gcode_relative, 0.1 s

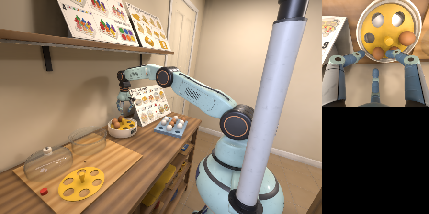R 700 -116 139, 6 -2 -100, 56 83 2, 56, tips 0 -36 146, 31 18 146, -31 19 146. Base. Camera 21 619 540, 43 -83 -34, -87 -49 8

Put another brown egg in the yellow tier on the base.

G91 G1 X-18.3 Y-11.8 Z2.0 A-0.1 B0.1 C-2.2 S56.9
